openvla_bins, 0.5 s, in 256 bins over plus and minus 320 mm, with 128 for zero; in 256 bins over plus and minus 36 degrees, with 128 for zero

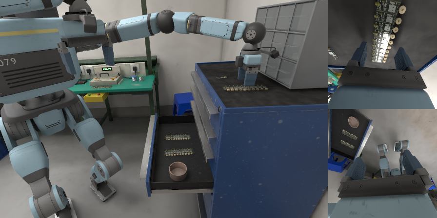R -194 -119 449, 6 89 46, -72 36 -59, 94. L 338 -122 693, 6 89 46, -9 46 -88, 70. Camera 719, -6 -89 -46

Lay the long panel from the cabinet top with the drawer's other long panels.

128 128 128 128 128 128 255 130 136 132 128 128 128 190
